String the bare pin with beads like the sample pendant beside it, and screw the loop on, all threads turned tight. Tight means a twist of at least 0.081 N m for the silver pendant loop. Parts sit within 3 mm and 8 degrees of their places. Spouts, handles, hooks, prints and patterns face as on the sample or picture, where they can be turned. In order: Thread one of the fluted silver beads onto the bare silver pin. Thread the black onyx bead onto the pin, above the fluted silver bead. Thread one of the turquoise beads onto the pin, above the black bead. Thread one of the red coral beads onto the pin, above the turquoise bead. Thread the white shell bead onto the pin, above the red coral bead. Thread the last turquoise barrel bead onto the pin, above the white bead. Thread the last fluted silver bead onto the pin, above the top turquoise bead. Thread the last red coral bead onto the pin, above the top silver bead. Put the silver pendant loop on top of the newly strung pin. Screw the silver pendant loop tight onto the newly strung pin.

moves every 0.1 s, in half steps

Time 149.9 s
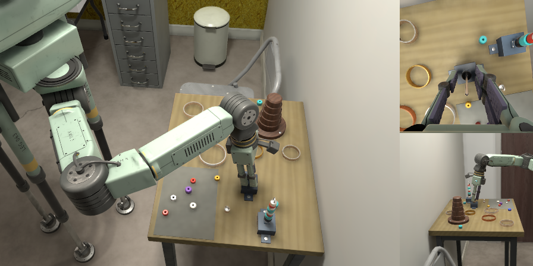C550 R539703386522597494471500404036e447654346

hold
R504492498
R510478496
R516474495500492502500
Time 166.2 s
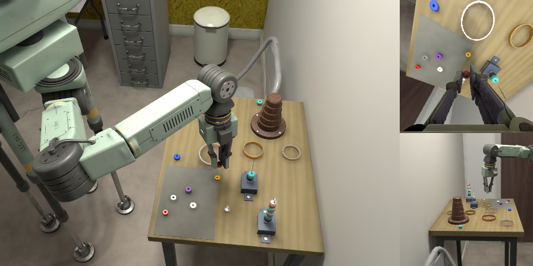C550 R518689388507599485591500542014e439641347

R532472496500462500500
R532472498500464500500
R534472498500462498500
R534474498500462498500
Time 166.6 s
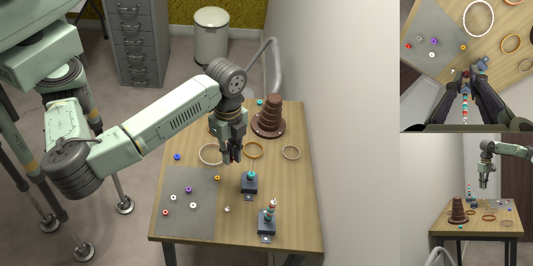C550 R524683387511599488576500564014e442641348

R534476496500462500500
R536476496498462500500
R536478496498462500500
R538480496500462498500
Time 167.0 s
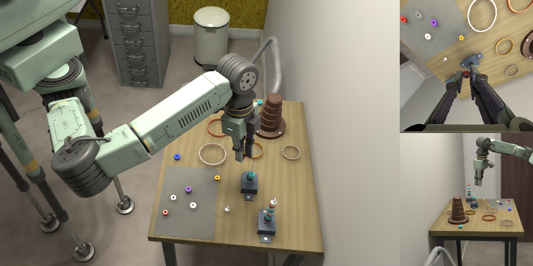C550 R532678386514599490556500583014e447642349

R540484496500462498500
R538496496500470500500
R528512497500482500500
R516518499500492500500
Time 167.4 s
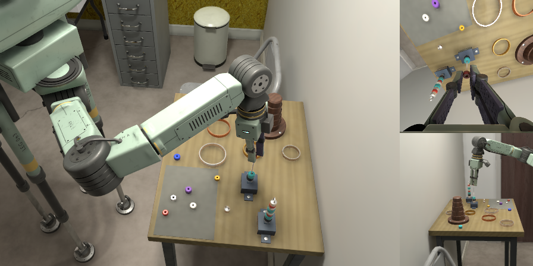C550 R539679386515599494540500591014e451643351

hold
R502502500
hold
hold
R500506500
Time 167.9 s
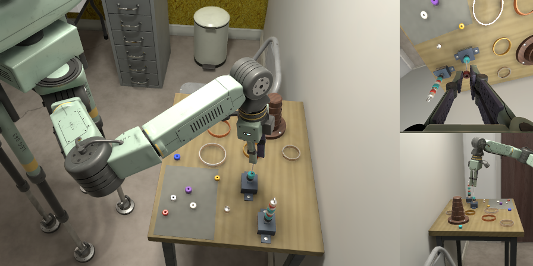C550 R539679385515599493540500592014e452644351

R500512500
R500516500
R500520500
R500530500
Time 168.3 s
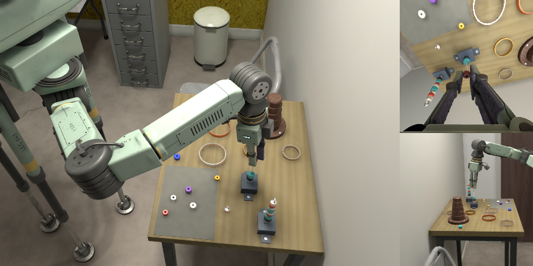C550 R539683385515599493540500592014e452646351

R500542500
R500552500
R500554500
R500544500
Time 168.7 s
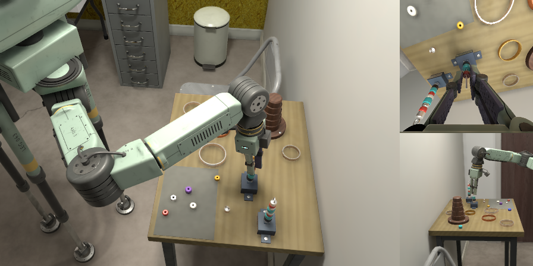C550 R539693386515599493540500592014e451650349

R500530500
hold
hold
hold
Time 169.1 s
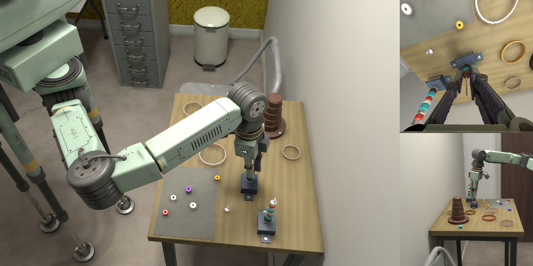C550 R539696386515599493540500592014e451652348

R500500500500500500521
hold
hold
hold
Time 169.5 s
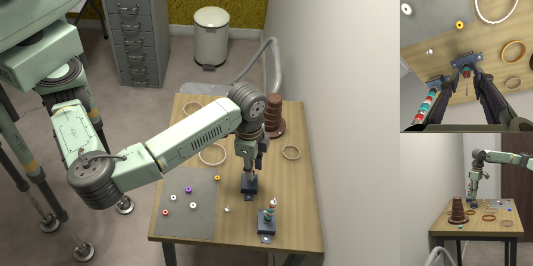C550 R539696386515599493540500592034e451652348

hold
hold
R498498502
R486490507
R473482513
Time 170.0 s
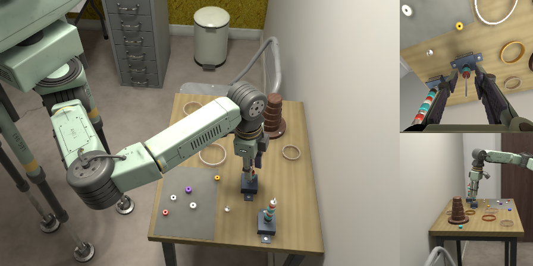C550 R538695386515599493540500592036e450652348

R465482514500506500500
R465488514500514502500
R471494511502526504500
R480498509504534504500
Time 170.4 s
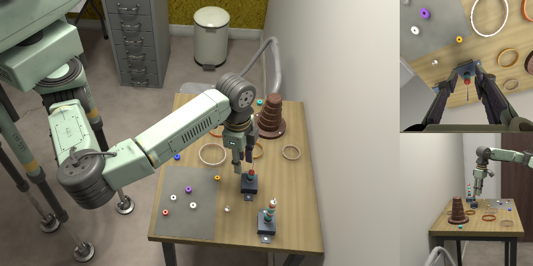C550 R531693389514599492549500587036e447649347

R484500505504540504500
R484502505504540504500
R484502505504540506500
R484502503504538504500
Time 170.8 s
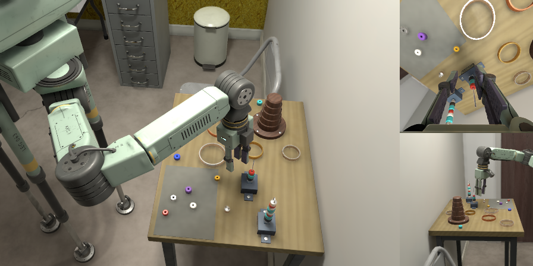C550 R528693390509599492571500570036e447647348

R484502503504538504500e498502498
R482502501506538504500e496502498
R484504501506540504500
R484504499506540502500
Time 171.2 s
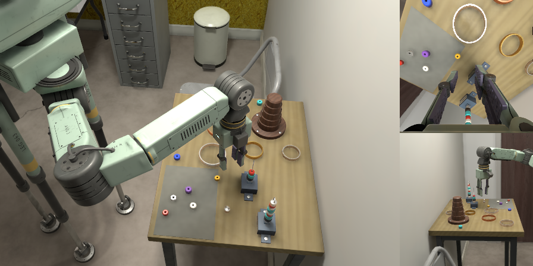C550 R524693390504600493588500548036e446647348

R482504499506538502500
R482504497506538502500
R484504499504538502500
R484506497504538500500
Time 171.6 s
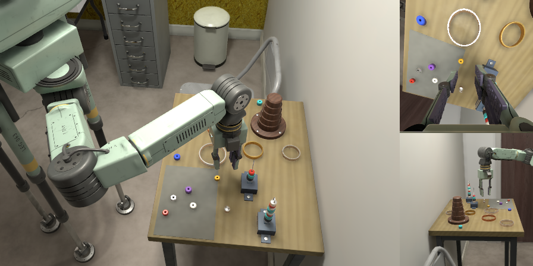C550 R521694390501600496598500522036e443646347

R482506495506540500500
R482506493506540500500
R484504493506538500500
R484504495506538500500
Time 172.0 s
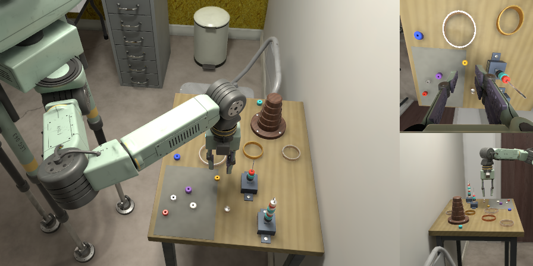C550 R518695389501600500600500494036e439646345

R484506493506540500500
R484506491506540498500
R484506491506538498500
R482506491506538498500
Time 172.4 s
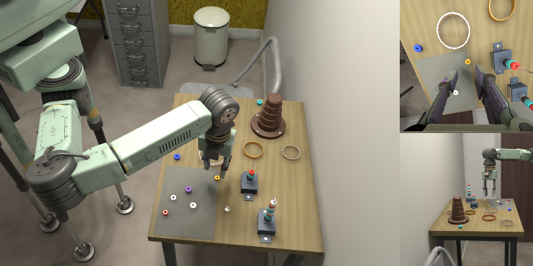C550 R514697388502600504594500467036e433646343

R484508491506538498500
R486508489504538498500
R486506489504538498500
R486506489504540496500
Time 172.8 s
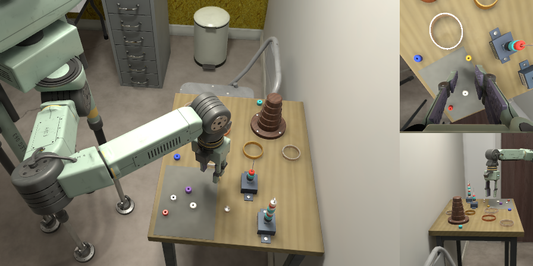C550 R511698386505600507582500442036e427645342

R484506489504540496500
R487506487504538496500
R487506487504538496500
R487506487504538496500
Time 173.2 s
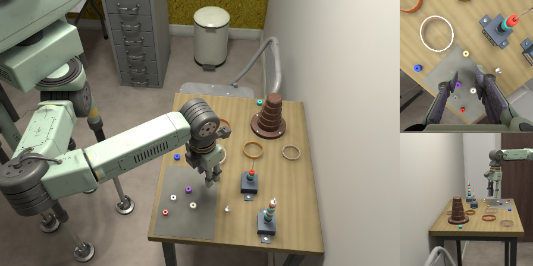C550 R508699383510599508562500422036e420645341

R487508487502540496500
R489508487502540494500
R489506487502538494500
R489506487502538494500
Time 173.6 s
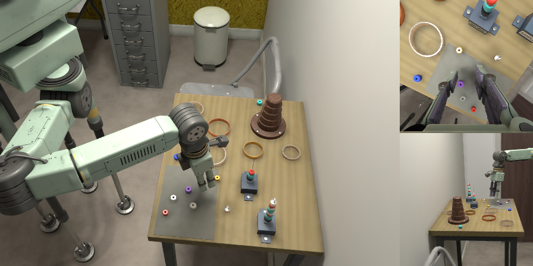C550 R506701381515599506538500408036e413643341

R489506487502538496500
R489508487502538496500
R489508487500538494500
R491508486500540494500
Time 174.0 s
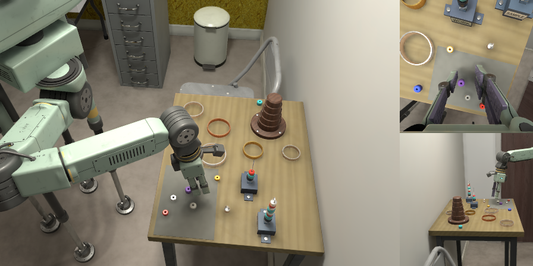C550 R504702378520598502511500401036e408641342

R491506488500538494500
R491506488500540494500e482510497
R491506488500538494500e488528491
R493506486498538496500e492518494
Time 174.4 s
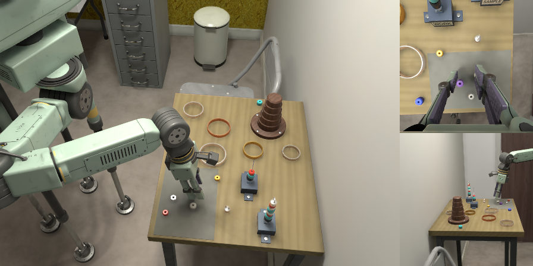C550 R502704375524597496483501401036e404643342

R493508486498538496500e492492504
R491508488498540496500e492482508
R491508488498540494500
R493508488498538496500e498502498
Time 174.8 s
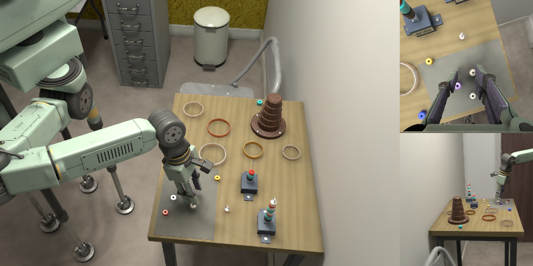C550 R500705373525596488457500410036e402641342

R491512486498528496500e498520494
R489514483498514498500e490530492
R491512488e488524493
R496504494500502500500
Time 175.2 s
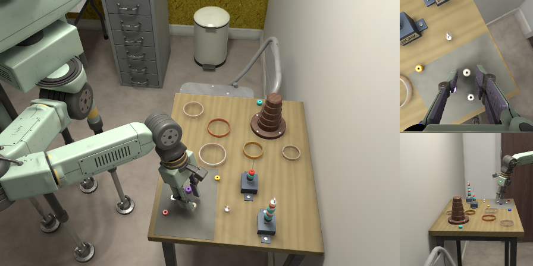C550 R498708369525595484445500416036e401645341

R500500500
hold
R500500500500500502500
R502510498506500508500
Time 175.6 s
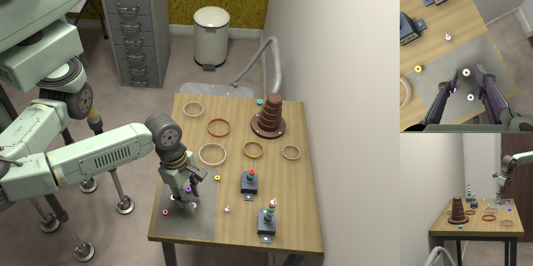C550 R498708369525596484445500417036e401645341

R506520496511500517500
R508526496513500521500
R506524498511500519500
R502516500507500512500
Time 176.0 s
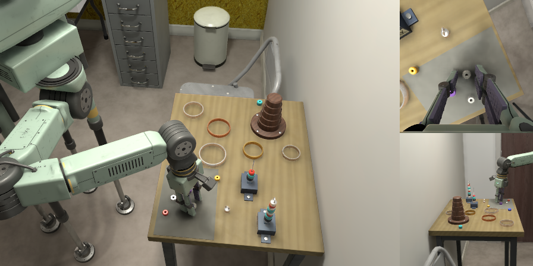C550 R499712369513599492445500417036e408647340

R500506500
hold
R500500500498500500492
hold
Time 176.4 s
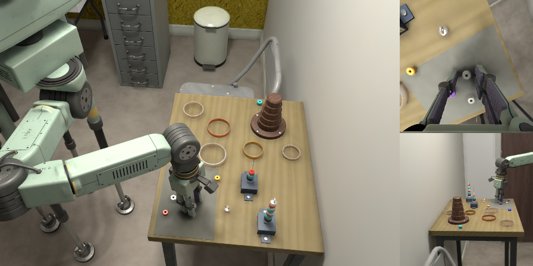C550 R499713369510599493445500417034e409647340

hold
hold
R500500498500500500485
hold
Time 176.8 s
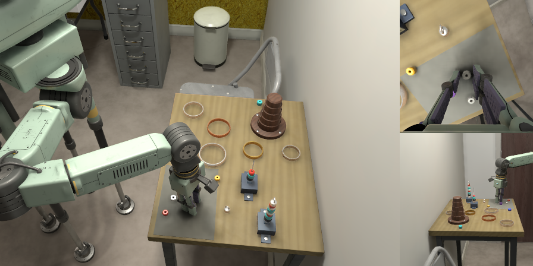C550 R499713369510599493445499417027e409647340

hold
hold
hold
hold
R500498502
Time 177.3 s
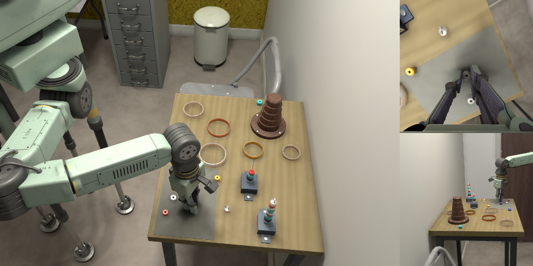C550 R499713369510599493445499417017e409647340

R504486502
R512468505
R529448511500496500500
R545432520500492500500
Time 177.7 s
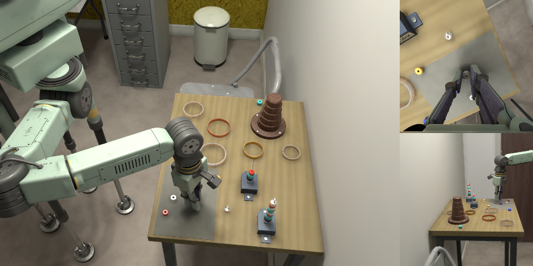C550 R502707370510599493445499416017e412644341

R559426527500490500500
R567426529500490500500
R573430529500490500500e575478518
R577430532500490498500e585502516
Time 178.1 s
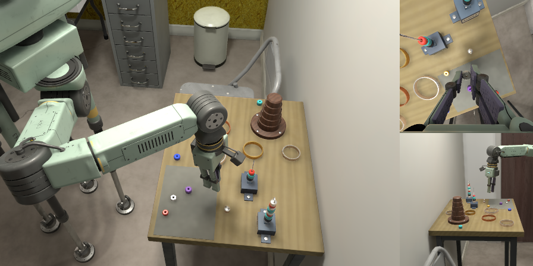C550 R513693375510599493451499413017e426638344

R577436532500490498500e587504520
R578442534500490500500e585490530
R580452534500490500500e582480538
R576464534500492498500e576488538
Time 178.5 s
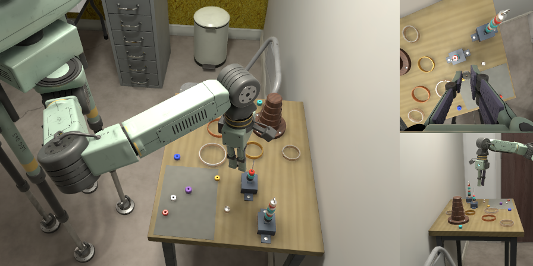C550 R531679383510599495458500409017e444637350

R555490523
R533512514498498498500
R514516503
hold
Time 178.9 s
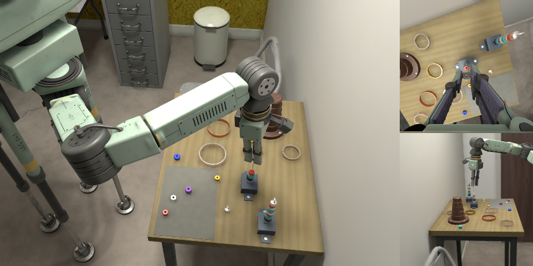C550 R539679386511599495460499408017e451637354

hold
hold
R500506500
R500514500
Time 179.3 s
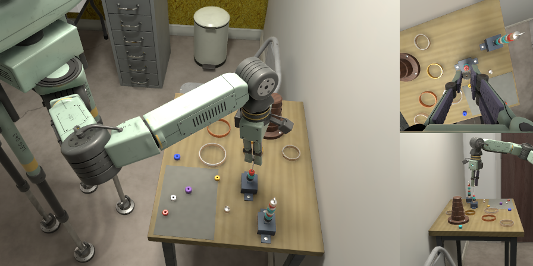C550 R539680386512599495460500408017e451637354

R500516500
R500516500
R500524500
R500536500
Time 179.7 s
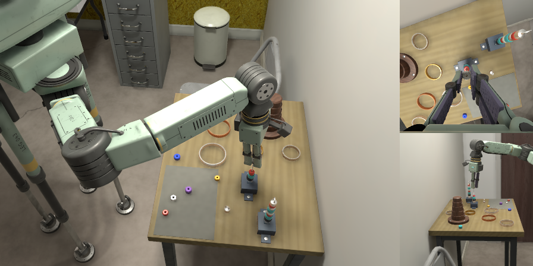C550 R539683386511599494460499408017e451639353

R500544500
R500546500
R500538500
R500526500
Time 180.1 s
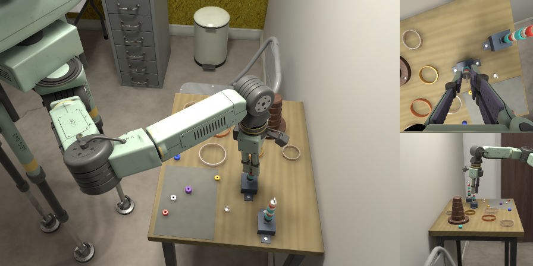C550 R539692386511599494460499408017e451643351

R498512500
hold
R500500500
hold
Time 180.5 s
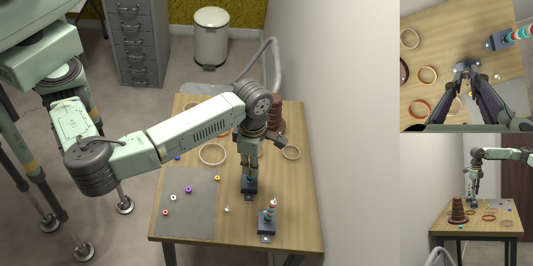C550 R539694386512599494460500408017e451643351

R500500500502500500519
hold
R500500500500500500500
hold
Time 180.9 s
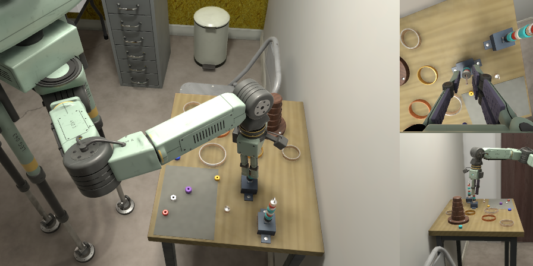C550 R539694386512599495460500408025e451644351

hold
hold
R498498500
R488490505
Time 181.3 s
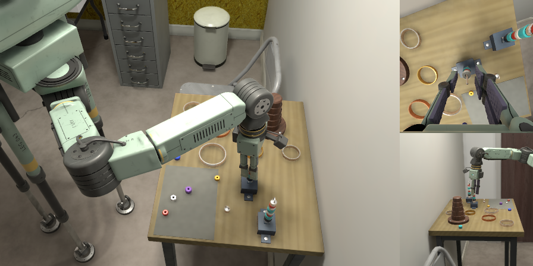C550 R539693386511599495460500408036e451643351

R471480517
R454480542500498500500
R441488569500496500500
R446500590498486496500
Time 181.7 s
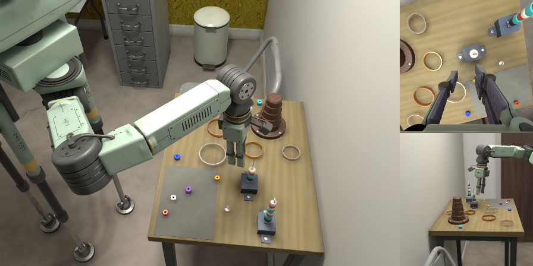C550 R529690396512599495462500408036e447640350

R457508602498476494500
R475514609498470492500
R489520614498470492500
R503522616498468492500
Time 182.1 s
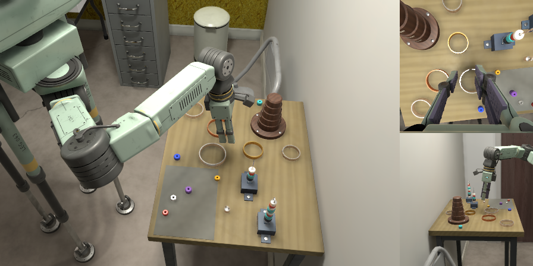C550 R524693419520598496482499402036e451639353

R515522613500470490500e568512537
R527522607500470490500
R539524606502468490500
R549522600500468490500
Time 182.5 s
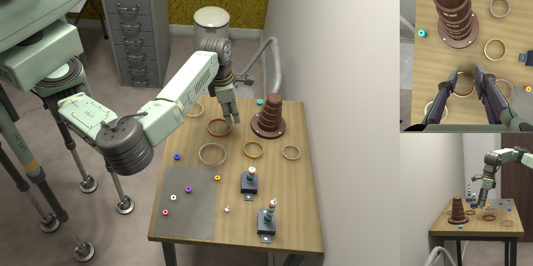C550 R529697438525597500501500400036e465641362

R558522597502468490500
R564524591502470490500
R572524587502470490500
R574524578502478490500
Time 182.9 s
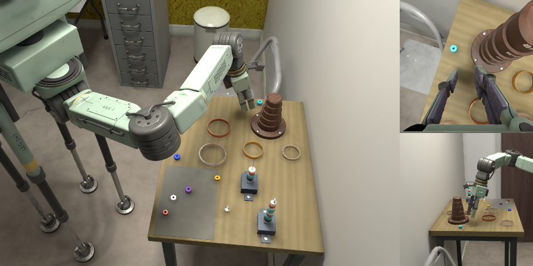C550 R544703459531595508525500403036e479645374

R573524568502488494500
R558524549
R539520532500498498500
R519512513
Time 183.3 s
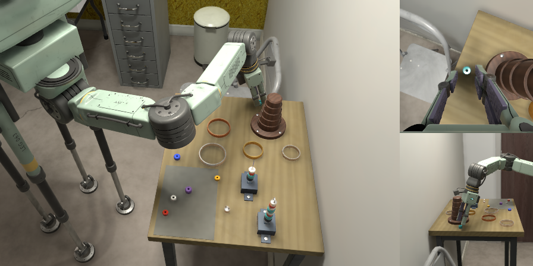C550 R554708469532594509528500404036e488649385

hold
R502500498
hold
R500502500
R504508500
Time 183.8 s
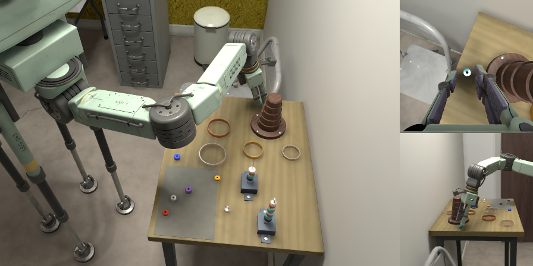C550 R554708469533594509528500404036e488649386

R506516500
R508520500500500502500
R506520500
R504512500
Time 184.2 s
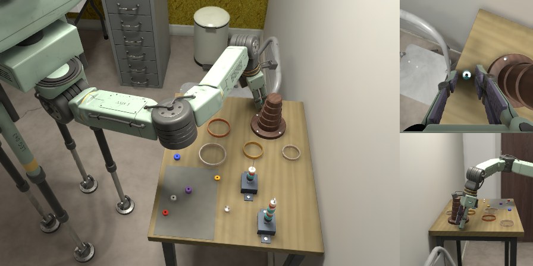C550 R556711469532594509528500404036e489651386

hold
R500500500
R500500500500500500493
hold
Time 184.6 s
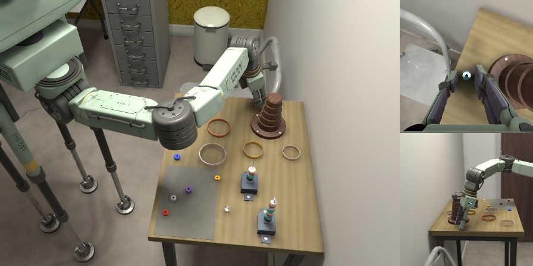C550 R556712469532594509528500404032e489652386

hold
hold
R500500500500500500485
hold
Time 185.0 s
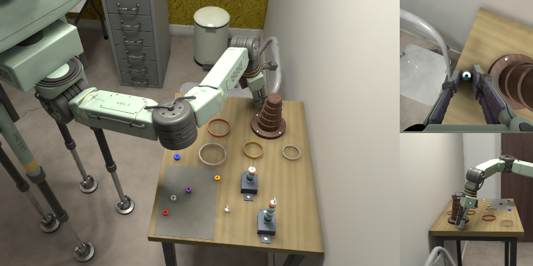C550 R556712469532594509528500404022e489652386

hold
hold
hold
hold
R494492498
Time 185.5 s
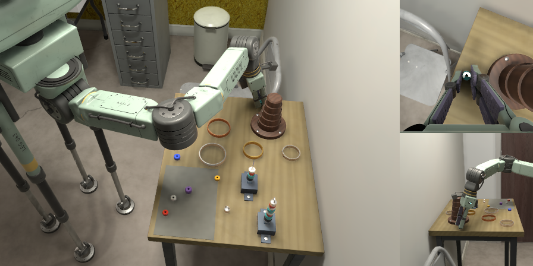C550 R556712469532594509528500404018e489652386

R486478491
R473464479
R452454458
R439452439500504502500
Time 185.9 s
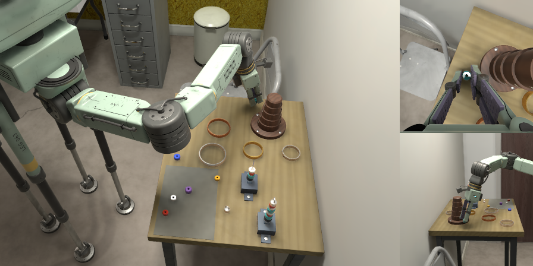C550 R548704463533594509528500404018e485648381

R437454427500512502500
R442456417500516502500e435478431
R448460407500518502500
R461460400500518502500
